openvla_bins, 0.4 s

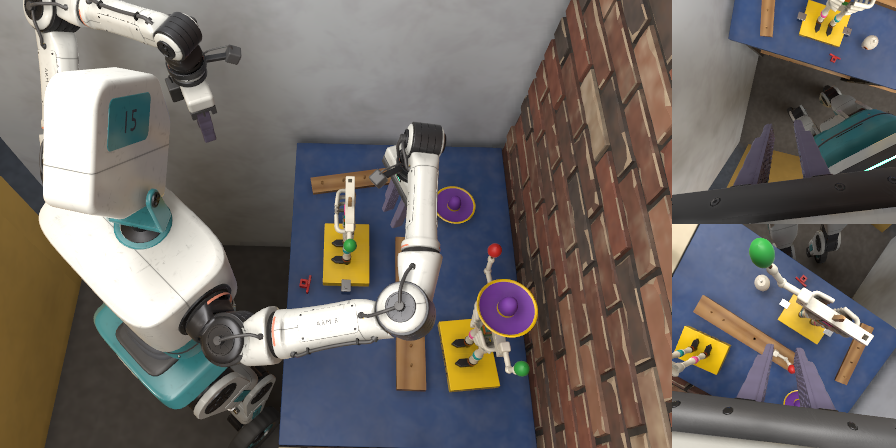R 121 -21 1276, -13 48 87, -39 -83 40, 31. L -265 -195 1227, -1 45 89, 39 83 -41, 30. Base. Camera 1474, 1 -44 -90

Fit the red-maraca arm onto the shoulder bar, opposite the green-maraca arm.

141 133 143 128 157 179 61 128 128 128 128 128 128 59 128 128 128
